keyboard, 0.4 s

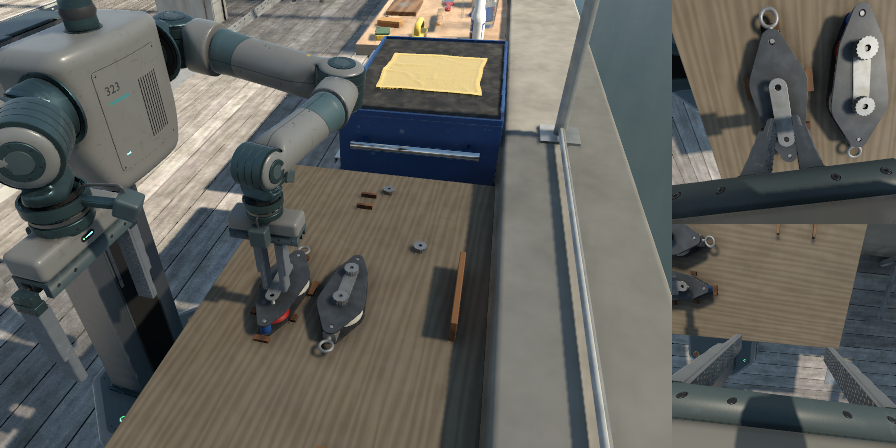R -301 476 433, 0 100 0, -32 0 -95, 128. L -144 677 715, 0 100 0, 96 0 -27, 25. Base. Camera 739, -3 60 80, 100 4 0

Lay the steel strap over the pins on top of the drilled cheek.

L> f9 x25
